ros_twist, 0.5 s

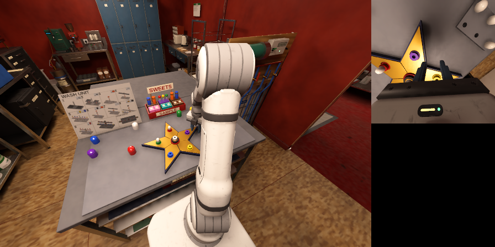R 454 -180 979, 1 1 -100, -80 -60 -1, 34. Base. Camera -2 113 1529, 66 -32 -68, -44 -90 0

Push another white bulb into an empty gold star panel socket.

twist: {linear: {x: -0.162, y: -0.162, z: -0.021}, angular: {x: -0.01, y: 0.00, z: 0.00}}
gripper: {position: 0.034}
cmd_vel: {linear: {x: 0.000, y: 0.000}, angular: {z: 0.000}}
